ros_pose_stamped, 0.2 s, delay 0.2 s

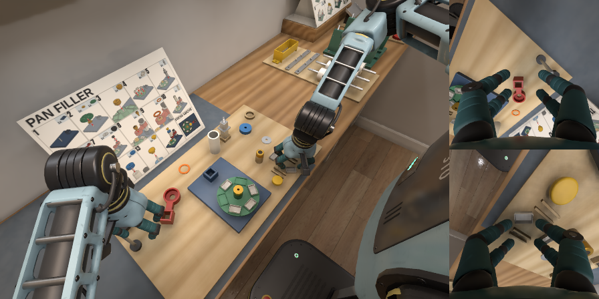R 326 -153 37, 12 -14 -98, 75 66 0, 35, tips 19 -26 131, 19 25 131, -19 25 131, -19 -25 131. L 459 275 135, -1 0 -100, 78 62 -1, 43, tips 18 30 131, 19 -29 131, -19 -29 131, -19 29 131. Base. Camera 204 262 608, 43 -43 -79, -74 -67 -3
right_pose: {position: {x: 0.3261, y: -0.1528, z: 0.0365}, orientation: {x: 0.409, y: 0.908, z: -0.039, w: 0.084}}
right_gripper: {position: 0.0349}
right_thumb: {thumb_x: 0.0187, thumb_y: -0.0258, thumb_z: 0.1310}
right_index: {index_x: 0.0186, index_y: 0.0253, index_z: 0.1312}
right_middle: {middle_x: -0.0186, middle_y: 0.0249, middle_z: 0.1308}
right_ring: {ring_x: -0.0186, ring_y: -0.0249, ring_z: 0.1307}
left_pose: {position: {x: 0.4589, y: 0.2751, z: 0.1351}, orientation: {x: -0.433, y: -0.901, z: 0.002, w: 0.003}}
left_gripper: {position: 0.0429}
left_thumb: {thumb_x: 0.0184, thumb_y: 0.0296, thumb_z: 0.1310}
left_index: {index_x: 0.0186, index_y: -0.0295, index_z: 0.1308}
left_middle: {middle_x: -0.0186, middle_y: -0.0294, middle_z: 0.1312}
left_ring: {ring_x: -0.0186, ring_y: 0.0291, ring_z: 0.1308}
base: {forward: 0.0000, left: 0.0000, turn_left: 0.000}

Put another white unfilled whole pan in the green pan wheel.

right_pose: {position: {x: 0.3258, y: -0.1530, z: 0.0282}, orientation: {x: 0.409, y: 0.908, z: -0.038, w: 0.085}}
right_gripper: {position: 0.0236}
right_thumb: {thumb_x: 0.0187, thumb_y: -0.0197, thumb_z: 0.1310}
right_index: {index_x: 0.0186, index_y: 0.0203, index_z: 0.1312}
right_middle: {middle_x: -0.0186, middle_y: 0.0194, middle_z: 0.1308}
right_ring: {ring_x: -0.0186, ring_y: -0.0194, ring_z: 0.1307}
left_pose: {position: {x: 0.4590, y: 0.2752, z: 0.1350}, orientation: {x: -0.433, y: -0.901, z: 0.002, w: 0.003}}
left_gripper: {position: 0.0433}
left_thumb: {thumb_x: 0.0184, thumb_y: 0.0298, thumb_z: 0.1311}
left_index: {index_x: 0.0186, index_y: -0.0298, index_z: 0.1309}
left_middle: {middle_x: -0.0186, middle_y: -0.0293, middle_z: 0.1312}
left_ring: {ring_x: -0.0186, ring_y: 0.0293, ring_z: 0.1309}
base: {forward: 0.0000, left: -0.0001, turn_left: 0.000}
